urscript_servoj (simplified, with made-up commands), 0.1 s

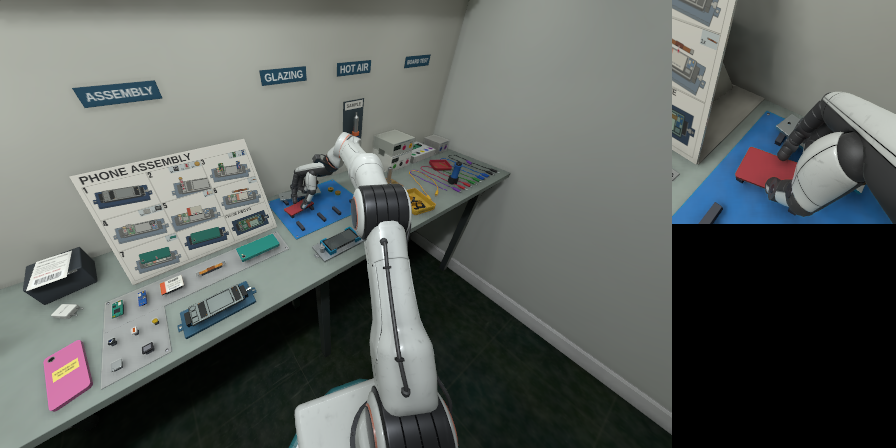R joints 10 47 55 22 78 -66, 802 49 34, -20 38 -90, 89 46 0, 15, tips 22 40 176, 22 91 178, 9 62 97, -14 58 87, -30 57 78. Torso joints 329. Camera 24 132 580, 73 -22 -65, -29 -96 0
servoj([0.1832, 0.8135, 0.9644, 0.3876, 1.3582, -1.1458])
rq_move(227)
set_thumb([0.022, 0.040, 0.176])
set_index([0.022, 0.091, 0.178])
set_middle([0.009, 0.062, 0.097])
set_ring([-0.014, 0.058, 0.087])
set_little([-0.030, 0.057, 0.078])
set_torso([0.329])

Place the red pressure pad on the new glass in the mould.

servoj([0.1837, 0.8124, 0.9628, 0.3859, 1.3611, -1.1452])
rq_move(255)
set_thumb([0.022, 0.043, 0.175])
set_index([0.022, 0.089, 0.177])
set_middle([0.009, 0.062, 0.095])
set_ring([-0.014, 0.058, 0.085])
set_little([-0.030, 0.057, 0.077])
